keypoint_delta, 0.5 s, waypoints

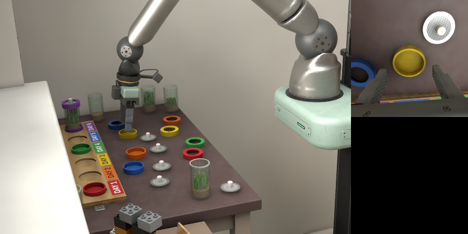R -180 615 1585, -13 99 -4, 28 0 -96, 69. Camera 659, -2 36 93, 100 5 0

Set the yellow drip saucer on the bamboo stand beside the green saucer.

R502522500499499499500499500
